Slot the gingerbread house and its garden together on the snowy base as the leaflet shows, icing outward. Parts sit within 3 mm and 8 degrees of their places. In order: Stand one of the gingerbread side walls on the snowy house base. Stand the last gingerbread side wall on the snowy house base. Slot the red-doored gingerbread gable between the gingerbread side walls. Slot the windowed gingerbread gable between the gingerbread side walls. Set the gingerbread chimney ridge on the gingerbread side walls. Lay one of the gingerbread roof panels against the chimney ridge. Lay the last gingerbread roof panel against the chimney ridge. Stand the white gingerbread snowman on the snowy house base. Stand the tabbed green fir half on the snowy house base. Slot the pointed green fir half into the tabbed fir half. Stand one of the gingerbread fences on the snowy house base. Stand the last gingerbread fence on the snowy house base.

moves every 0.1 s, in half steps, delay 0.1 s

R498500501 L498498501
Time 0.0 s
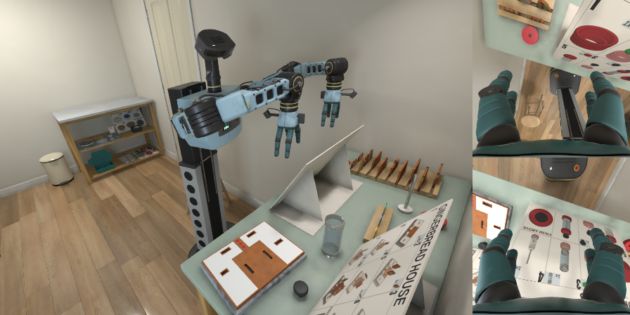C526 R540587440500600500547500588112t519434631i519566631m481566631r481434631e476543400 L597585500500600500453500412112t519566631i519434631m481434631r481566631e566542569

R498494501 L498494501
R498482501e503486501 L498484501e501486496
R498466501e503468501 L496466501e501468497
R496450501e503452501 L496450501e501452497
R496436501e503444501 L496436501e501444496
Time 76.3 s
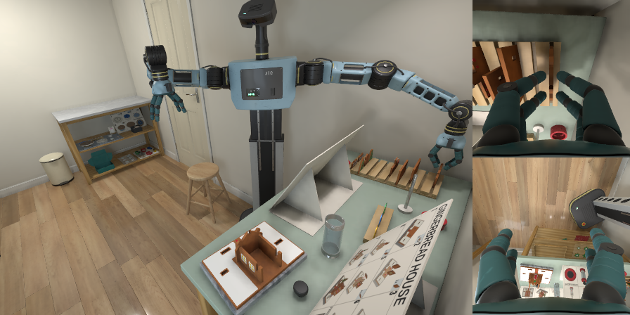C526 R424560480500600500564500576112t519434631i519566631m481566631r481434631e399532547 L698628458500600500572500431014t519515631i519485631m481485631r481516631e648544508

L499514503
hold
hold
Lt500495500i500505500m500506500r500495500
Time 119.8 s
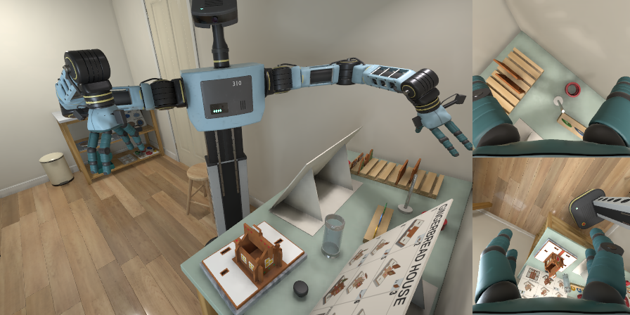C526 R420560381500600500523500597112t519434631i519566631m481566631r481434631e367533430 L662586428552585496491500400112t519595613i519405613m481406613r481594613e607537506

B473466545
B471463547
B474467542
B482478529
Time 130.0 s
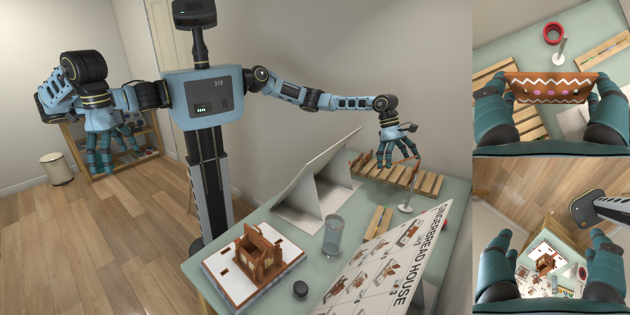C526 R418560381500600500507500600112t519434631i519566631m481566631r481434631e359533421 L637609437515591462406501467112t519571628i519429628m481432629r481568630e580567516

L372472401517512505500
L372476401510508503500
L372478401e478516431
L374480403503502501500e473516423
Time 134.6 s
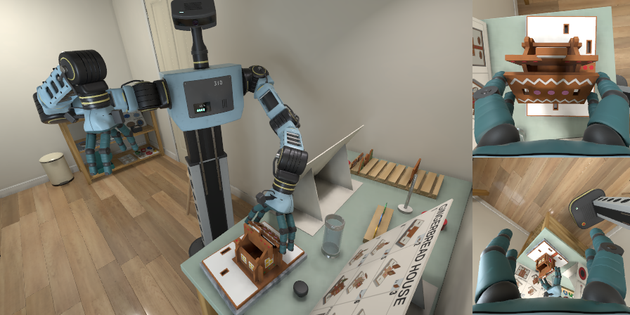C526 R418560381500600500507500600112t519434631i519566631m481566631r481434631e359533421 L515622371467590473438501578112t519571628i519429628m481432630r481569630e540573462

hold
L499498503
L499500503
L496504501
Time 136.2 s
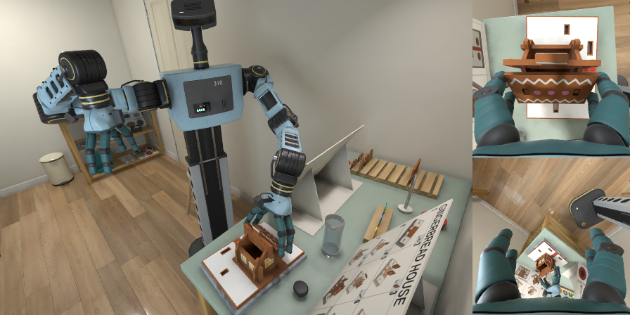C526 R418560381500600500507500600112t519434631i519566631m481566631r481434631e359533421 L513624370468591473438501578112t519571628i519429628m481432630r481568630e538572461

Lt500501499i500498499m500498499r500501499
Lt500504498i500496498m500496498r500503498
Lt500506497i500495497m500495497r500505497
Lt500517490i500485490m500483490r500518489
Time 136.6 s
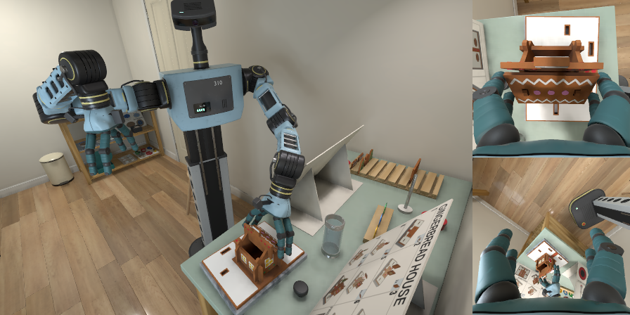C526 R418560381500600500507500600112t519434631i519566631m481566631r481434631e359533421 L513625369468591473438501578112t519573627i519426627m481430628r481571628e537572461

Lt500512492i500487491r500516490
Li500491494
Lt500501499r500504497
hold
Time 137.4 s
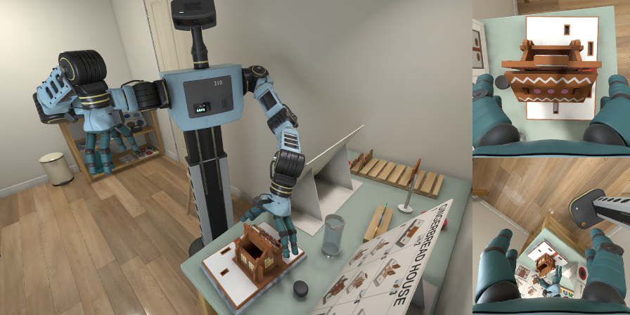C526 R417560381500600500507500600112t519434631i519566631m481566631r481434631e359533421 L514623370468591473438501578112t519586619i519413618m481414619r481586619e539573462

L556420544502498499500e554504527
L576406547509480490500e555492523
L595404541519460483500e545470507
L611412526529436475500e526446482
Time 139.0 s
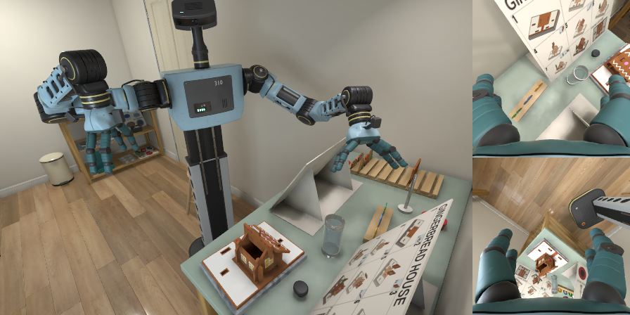C526 R418560382500600500507500600112t519434631i519566631m481566631r481434631e358533421 L592586395499575434400500501112t519586619i519413619m481414619r481586619e573574500

L550488533
L525494517
hold
hold
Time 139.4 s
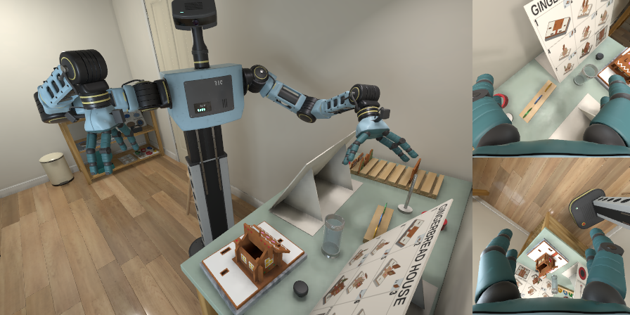C526 R418560381500600500507500600112t519434631i519566631m481566631r481434631e359533421 L598585399499571430400500501112t519586619i519413619m481413619r481586619e575574505

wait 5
L499500503
hold
L499500503
hold
hold
B503504502
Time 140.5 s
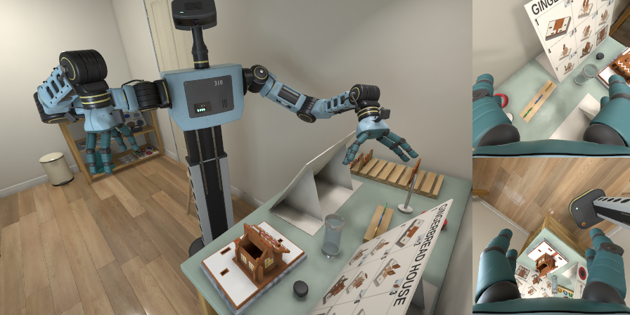C526 R418560381500600500507500600112t519434631i519566631m481566631r481434631e358533421 L598585399499571430400500501112t519586619i519413619m481413619r481586619e575574505

B510514507
B518527514
B524536519
B525537520
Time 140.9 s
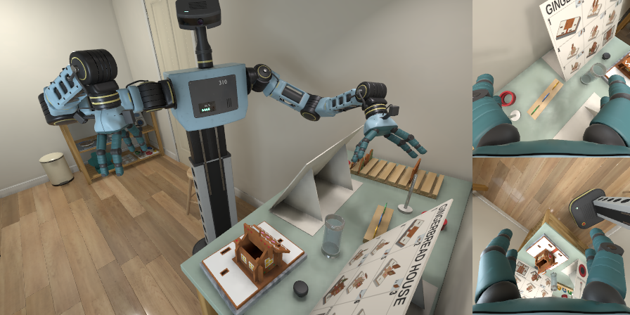C526 R433560378500600500504500600112t519434631i519566631m481566631r481434631e374532416 L613584402502571430400500497112t519586619i519413619m481413619r481586619e587574508

B521532517
B513520511
hold
L475484502499500496500
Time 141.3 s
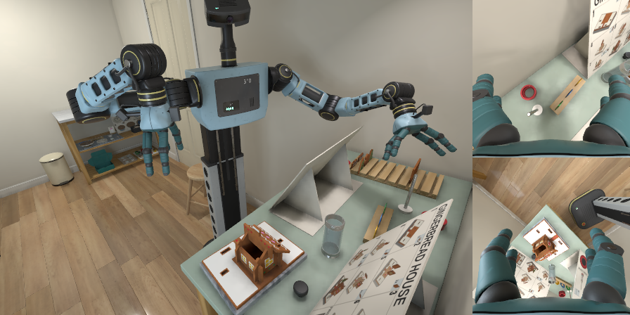C526 R452560377499600500500500600112t519434631i519566631m481566631r481434631e388533412 L631586407504571430400499494112t519586619i519413619m481413619r481586619e598574511

hold
hold
hold
hold
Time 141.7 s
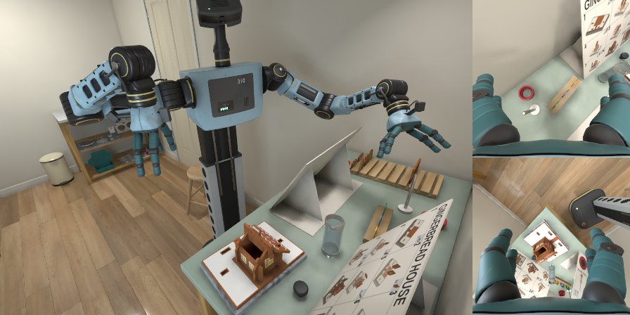C526 R449560376500600500500500600112t519434631i519566631m481566631r481434631e388533412 L628585406504571430400500494112t519586619i519413619m481414619r481586619e597574511

hold
hold
hold
hold
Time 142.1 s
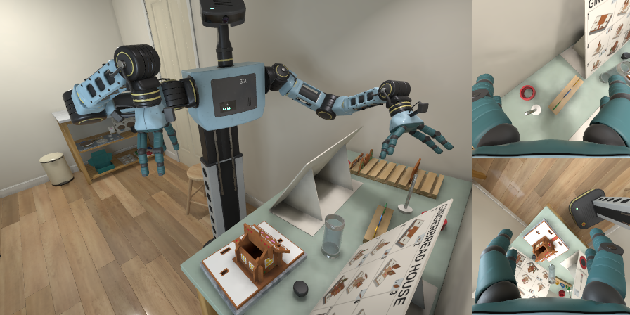C526 R449560377500600500500500600112t519434631i519566631m481566631r481434631e388533412 L628585407504571429400500494112t519586619i519413619m481413619r481586619e597574511

hold
hold
hold
L508500516
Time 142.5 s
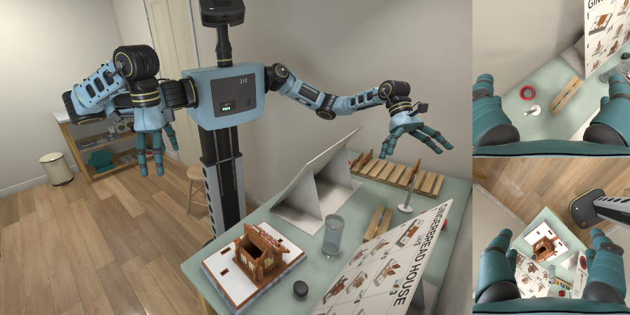C526 R450560376500600500500500600112t519434631i519566631m481566631r481434631e388533412 L628585406504571429400500494112t519586619i519413619m481413619r481586619e597574511

L520502531
L545510560497498499500
L567518587496496499500
L585524608494494500500e501498580
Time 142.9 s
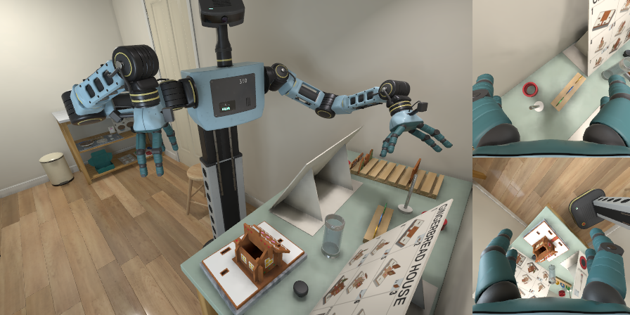C526 R449560376500600500500500600112t519434631i519566631m481566631r481434631e388533412 L634586414505570429400500493112t519586619i519413619m481414619r481586619e598574518

L592528616491492499500e495502580
L593534618485490499500e484510580
L592540616478486497500e474520575
L591548614471480496500e460534565
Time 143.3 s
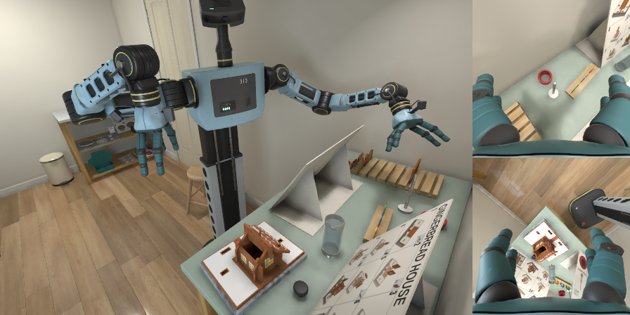C526 R450560376500600500500500600112t519434631i519566631m481566631r481434631e388533412 L650592434509564423401500488112t519586619i519413619m481413619r481586619e596575532

L593556611464472494500e448550550
L595566606461462491500
L594576603459452487500
L591586595467442486500
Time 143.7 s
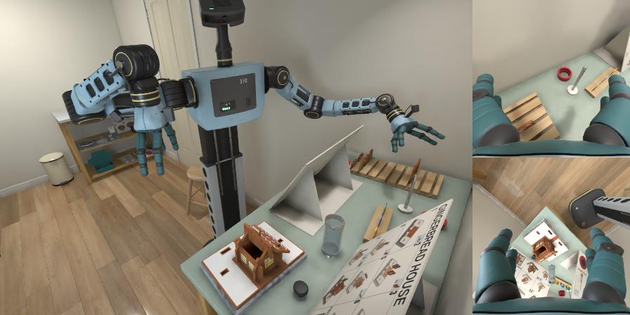C526 R450560377500600500500500600112t519434631i519566631m481566631r481434631e388533412 L666601451527545414405500470112t519586619i519413619m481413619r481586619e587584539

L586592588474434488500
L575592575489434493500
L562588561499442498500e471530478
L543578542508454504500
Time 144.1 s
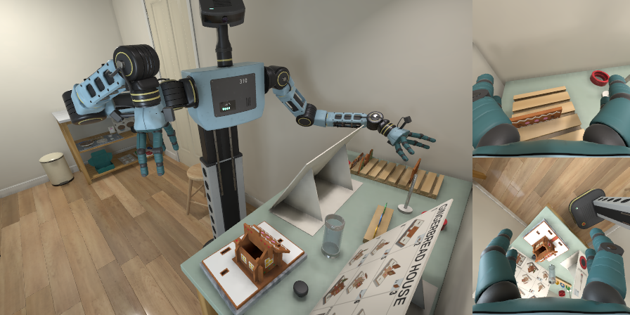C526 R450560376500600500500500600112t519434631i519566631m481566631r481434631e388533412 L680616465557535426421500439112t519586619i519414619m481413619r481586619e579591537

L529566528509468507500
L514548514510480509500
L506532506507488508500
L501516504506494504500
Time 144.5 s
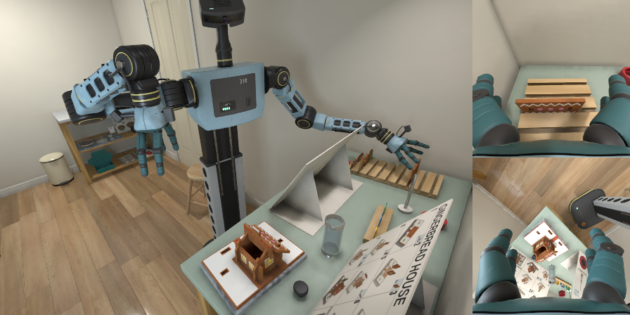C526 R450560376500600500500500600112t519434631i519566631m481566631r481434631e388533412 L684625468565541436430500428112t519586619i519414619m481413619r481586619e579592535

hold
hold
L498500501
hold
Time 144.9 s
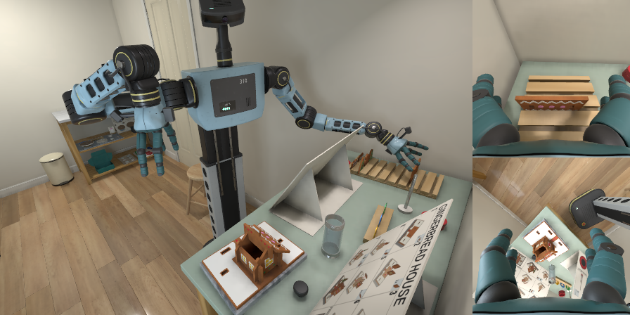C526 R450560376500600500500500600112t519434631i519566631m481566631r481434631e388533412 L684626469566542438431500427112t519586619i519414619m481413619r481586619e579592534

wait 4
L498498501
hold
hold
L496518501
L496536501
L496552501
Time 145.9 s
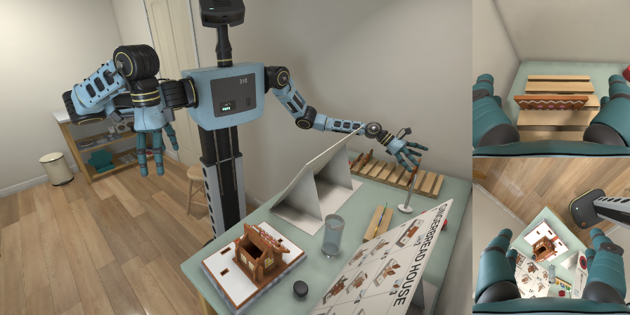C526 R450560376500600500500500600112t519434631i519566631m481566631r481434631e388533412 L684629468566542438431500427112t519586619i519414619m481413619r481586619e579593534

L498556501
L498546501
L499534503
L499518503
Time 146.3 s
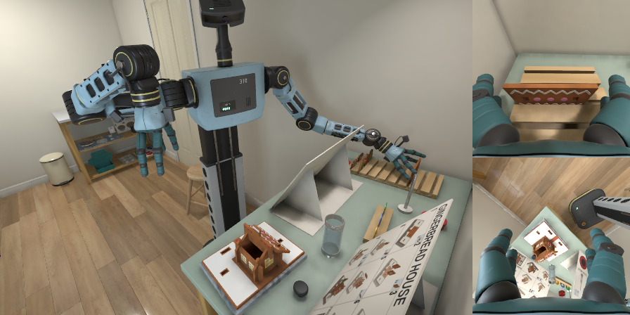C526 R450560376500600500500500600112t519434631i519566631m481566631r481434631e388533412 L684637468566542438431500428112t519586619i519414619m481413619r481586619e579593530

hold
hold
L498500501t500494504i500506504m500505503r500494504
Lt500488508i500512508m500511507r500488508
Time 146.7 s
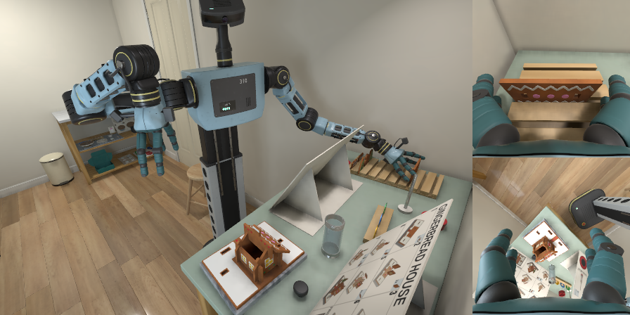C526 R450560376500600500500500600112t519434631i519566631m481566631r481434631e388533412 L684638468566542438431500427112t519585619i519414619m481414619r481585619e579593530

Lt500488507
Lt500492505i500509506m500510506r500491506
Lt500488506i500514507m500513508r500486507
Lt500498501i500506502m500505502r500494502
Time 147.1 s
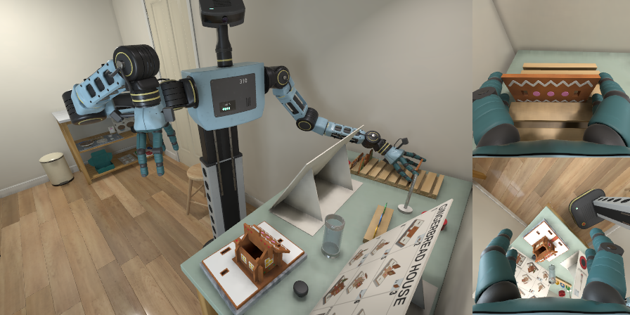C526 R450560376500600500500500600112t519434631i519566631m481566631r481434631e388533412 L684638468566542438431500427112t519572628i519426627m481426627r481573628e579593529

L499498503t500495502i500510504m500509504r500491504
Lr500494502
L499496503t500494502i500509504m500507502
L499484503m500505502r500493503
L498472501
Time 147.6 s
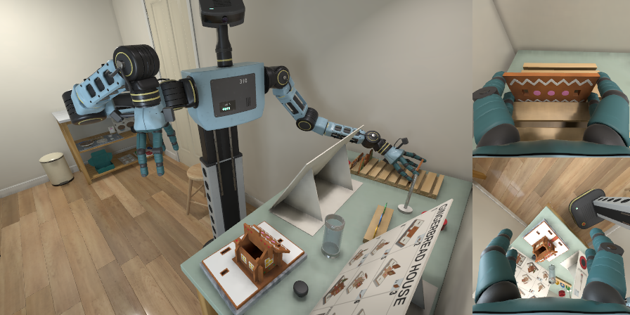C526 R450560376500600500500500600112t519434631i519566631m481566631r481434631e388533412 L684638468566542438431500427112t519571628i519428628m481431629r481569629e579593530

L498464501i500509504m500505502
L498464501
L498474501
hold
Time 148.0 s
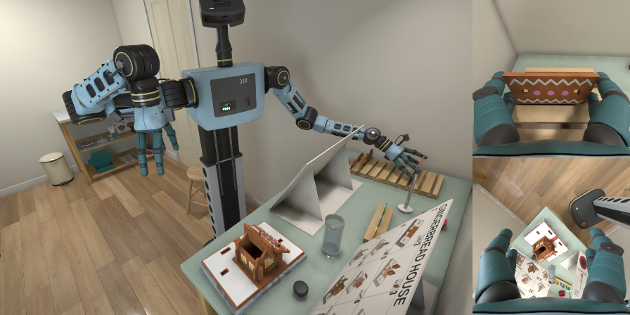C526 R450560376500600500500500600112t519434631i519566631m481566631r481434631e388533412 L684633468566543438431500427112t519570628i519428628m481431629r481568630e579593533

hold
hold
hold
L499488503497500497500e495504498
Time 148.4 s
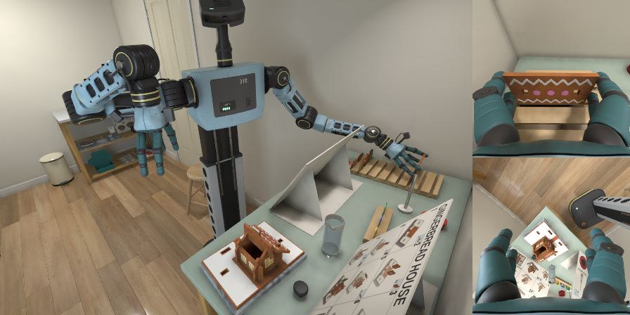C526 R450560376500600500500500600112t519434631i519566631m481566631r481434631e388533412 L684632468566542438431500427112t519570628i519428628m481431629r481568630e579592533

L497476503494504496500e494504502
L490450501491514493500e495500515
L483420500491526493500e502490529
L471392491503544501500
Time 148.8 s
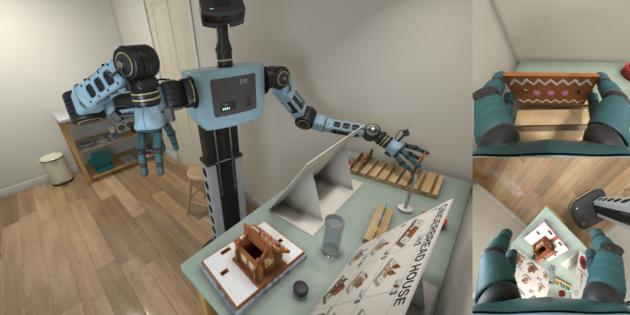C526 R450560376500600500500500600112t519434631i519566631m481566631r481434631e388533412 L683625468563538432427500432112t519570628i519428628m481431629r481568630e578592536

L458372479522558513500
L445368460548560528500
L434378445571546538500
L429398438582516545500e603358474
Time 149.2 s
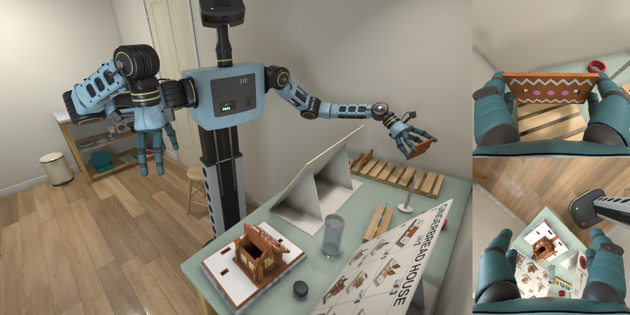C526 R450560377500600500500500600112t519434631i519566631m481566631r481434631e388533412 L674605461534558426409500458112t519570628i519428628m481431629r481568630e591577543

L429420444584484545500e583392430
L429436451575450543500e556438395
L429444449563426539500i500509503m500506502e536470368
L424448442543408531500e517490369
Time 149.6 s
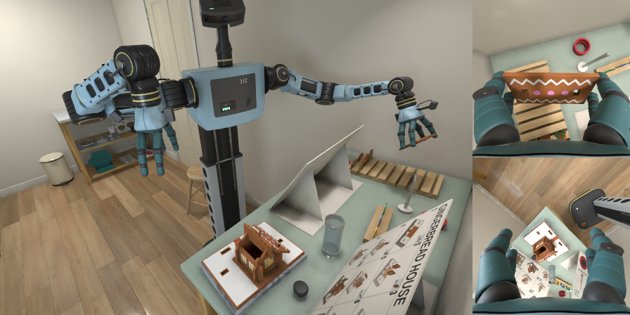C526 R450560376500600500500500600112t519434631i519566631m481566631r481434631e388533412 L662595452523591464419497441112t519570628i519428628m481431629r481568630e602564529

L415452435524400519500
L402462429501406491500e495510432
L390474429483422459500e496508478
L391492439475454443500e499504515
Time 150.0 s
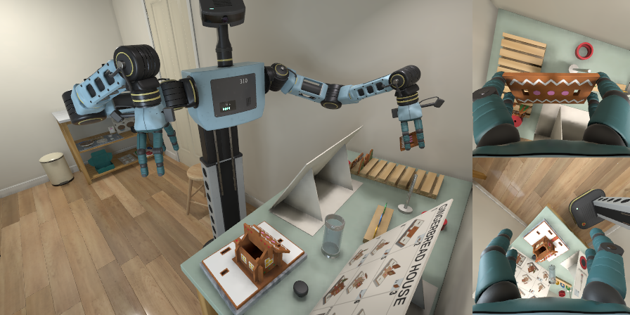C526 R450560376500600500500500600112t519434631i519566631m481566631r481434631e388533412 L647589440536592486461502408112t519571628i519428628m481431629r481568630e602565516

L402508456473484442500e498506530
L427516473478504457500e497508529
L454514484486510473500
L479508495
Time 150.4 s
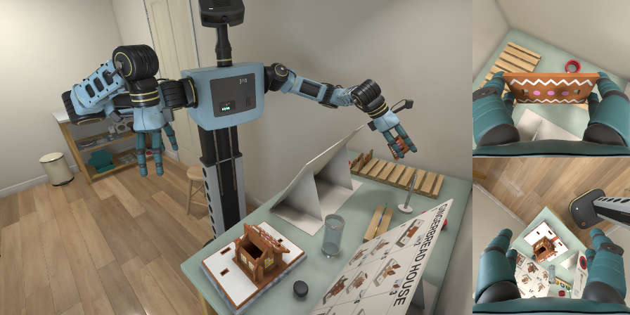C526 R449560376500600500500500600112t519434631i519566631m481566631r481434631e388533412 L634590434562576478467500406112t519571628i519428628m481431629r481568630e602566521

L491504499
Lm500506503r500495502
L499498503500502500500
L499498503
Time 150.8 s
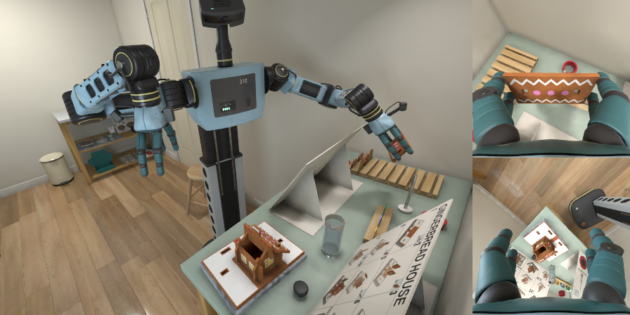C526 R450560376500600500500500600112t519434631i519566631m481566631r481434631e388533412 L633590433563574477465500406112t519571628i519428628m481431629r481569630e602566521

hold
Le504490499
Le513464502
Le519444506
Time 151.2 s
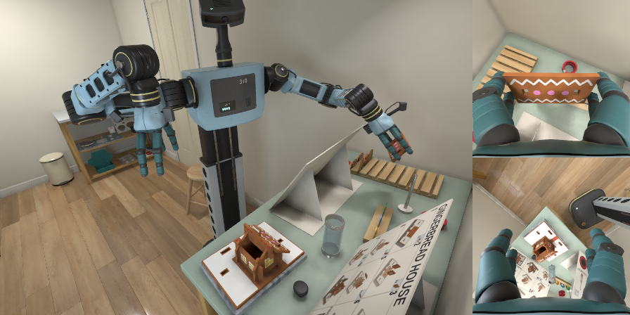C526 R450560376500600500500500600112t519434631i519566631m481566631r481434631e388533412 L633590433563574476464500407112t519571628i519429628m481431630r481569630e603564522

Le521432505
Le518432504
Le516434503
Le512438498
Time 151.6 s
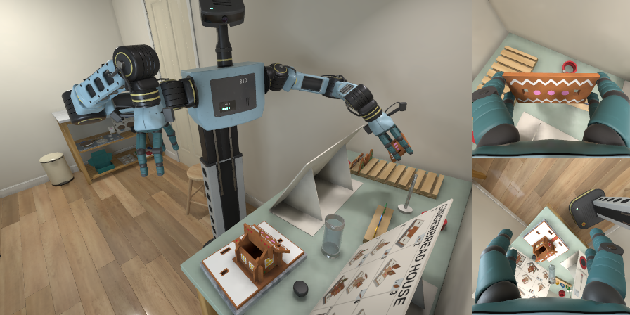C526 R449560376500600500500500600112t519434631i519566631m481566631r481434631e388533412 L633590433563574476464500407112t519571628i519429628m481431630r481569630e606553523

Le509440497
Le506446494
Le505448496
Le504448494
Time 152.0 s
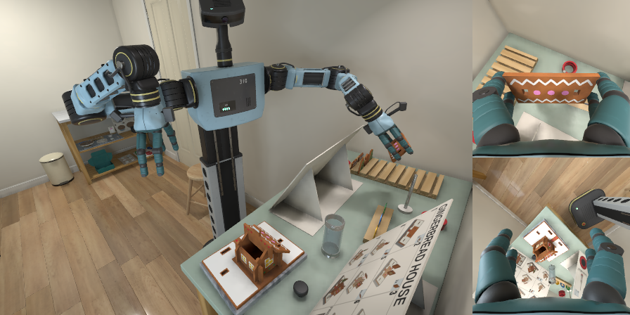C526 R450560376500600500500500600112t519434631i519566631m481566631r481434631e388533412 L633590433563574476465500406112t519571628i519429628m481431630r481569630e607543523

Re501496502 Le501446491
Le499444492
Le497442486
Le497450491
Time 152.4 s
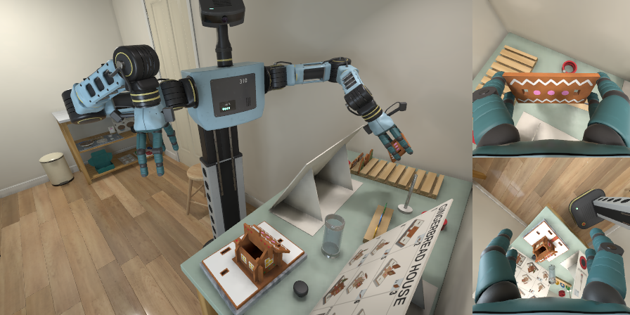C526 R450560376500600500500500600112t519434631i519566631m481566631r481434631e387532412 L633590433563574476464500407112t519571628i519429628m481431630r481569630e608534521

hold
hold
hold
hold
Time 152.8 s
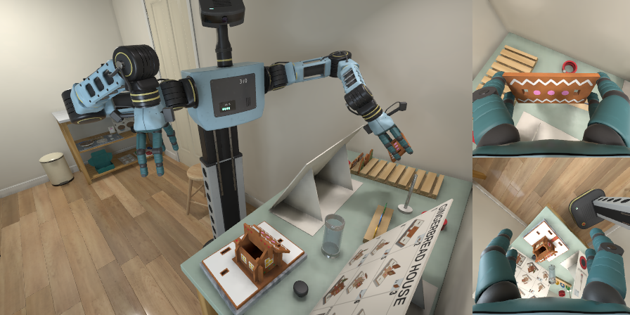C526 R450560376500600500500500600112t519434631i519566631m481566631r481434631e387532412 L634590434563574476465500406112t519571628i519429628m481431630r481569630e607530521

hold
B502497497
B506486487
B512472473
B517460462
